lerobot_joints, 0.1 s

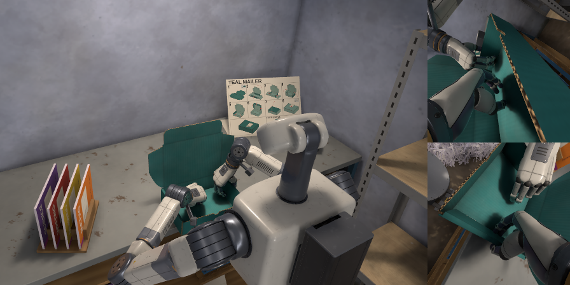R joints 40 30 -38 99 54 -96 -43, 531 -178 873, 9 -39 -92, 16 91 -37, 25, tips 16 24 124, 24 63 126, 6 65 126, -10 41 62, -21 40 56. L joints 37 26 -54 104 45 -50 -42, 544 -17 860, 54 -9 -83, -1 99 -12, 25, tips 15 -28 124, 24 -73 127, 7 -65 125, -10 -40 66, -22 -39 60. Torso joints 701. Base. Camera -474 625 1923, 69 -49 -54, -53 -84 8
{"right_j1.pos": 40.3, "right_j2.pos": 30.2, "right_j3.pos": -37.8, "right_j4.pos": 99.3, "right_j5.pos": 53.6, "right_j6.pos": -95.9, "right_j7.pos": -42.6, "right_grip.pos": 26, "right_thumb_x.pos": 16.2, "right_thumb_y.pos": 23.8, "right_thumb_z.pos": 123.8, "right_index_x.pos": 24.2, "right_index_y.pos": 62.7, "right_index_z.pos": 125.9, "right_middle_x.pos": 6.4, "right_middle_y.pos": 64.9, "right_middle_z.pos": 126.2, "right_ring_x.pos": -9.8, "right_ring_y.pos": 40.6, "right_ring_z.pos": 61.6, "right_little_x.pos": -21.4, "right_little_y.pos": 40.1, "right_little_z.pos": 55.9, "left_j1.pos": 36.8, "left_j2.pos": 26.0, "left_j3.pos": -54.3, "left_j4.pos": 103.6, "left_j5.pos": 45.4, "left_j6.pos": -50.0, "left_j7.pos": -42.2, "left_grip.pos": 27, "left_thumb_x.pos": 14.9, "left_thumb_y.pos": -28.5, "left_thumb_z.pos": 124.4, "left_index_x.pos": 24.1, "left_index_y.pos": -73.4, "left_index_z.pos": 126.7, "left_middle_x.pos": 6.6, "left_middle_y.pos": -64.5, "left_middle_z.pos": 124.9, "left_ring_x.pos": -9.8, "left_ring_y.pos": -40.2, "left_ring_z.pos": 65.8, "left_little_x.pos": -21.5, "left_little_y.pos": -39.2, "left_little_z.pos": 59.6, "t1.pos": 700.8, "forward.pos": 0.0, "left.pos": 0.0, "turn_left.pos": 0.0}

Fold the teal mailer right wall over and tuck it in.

{"right_j1.pos": 41.0, "right_j2.pos": 30.0, "right_j3.pos": -38.2, "right_j4.pos": 98.9, "right_j5.pos": 53.1, "right_j6.pos": -96.7, "right_j7.pos": -42.4, "right_grip.pos": 6, "right_thumb_x.pos": 16.5, "right_thumb_y.pos": 33.0, "right_thumb_z.pos": 121.8, "right_index_x.pos": 22.3, "right_index_y.pos": 50.3, "right_index_z.pos": 122.0, "right_middle_x.pos": 5.4, "right_middle_y.pos": 51.9, "right_middle_z.pos": 121.2, "right_ring_x.pos": -9.9, "right_ring_y.pos": 40.6, "right_ring_z.pos": 62.0, "right_little_x.pos": -20.6, "right_little_y.pos": 40.1, "right_little_z.pos": 55.2, "left_j1.pos": 36.7, "left_j2.pos": 25.6, "left_j3.pos": -55.3, "left_j4.pos": 101.9, "left_j5.pos": 44.9, "left_j6.pos": -50.6, "left_j7.pos": -42.6, "left_grip.pos": 25, "left_thumb_x.pos": 14.9, "left_thumb_y.pos": -29.5, "left_thumb_z.pos": 124.4, "left_index_x.pos": 27.1, "left_index_y.pos": -70.4, "left_index_z.pos": 126.7, "left_middle_x.pos": 6.6, "left_middle_y.pos": -64.7, "left_middle_z.pos": 124.9, "left_ring_x.pos": -9.8, "left_ring_y.pos": -40.2, "left_ring_z.pos": 65.4, "left_little_x.pos": -21.1, "left_little_y.pos": -39.3, "left_little_z.pos": 59.3, "t1.pos": 700.3, "forward.pos": -0.1, "left.pos": 0.0, "turn_left.pos": 0.0}
